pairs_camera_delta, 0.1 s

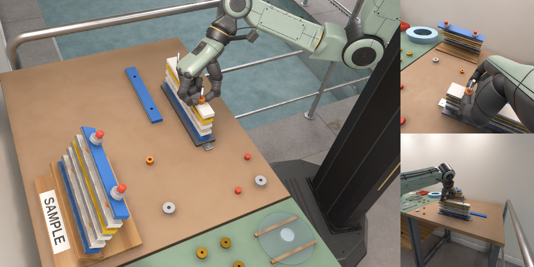R 3 -79 1001, 8 87 48, -90 27 -35, 6, tips 23 38 128, 24 74 130, 8 53 82, -14 50 73. Base. Camera 812, 9 -65 -75

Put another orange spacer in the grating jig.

position x=-1 y=-6 z=-5 rotation rx=+0.1 ry=-0.6 rz=-0.6 grip=+3 thumb thumb_x=+0 thumb_y=-3 thumb_z=+0 index index_x=+0 index_y=+2 index_z=+0 middle middle_x=+0 middle_y=+0 middle_z=+0 ring ring_x=+0 ring_y=+0 ring_z=+0
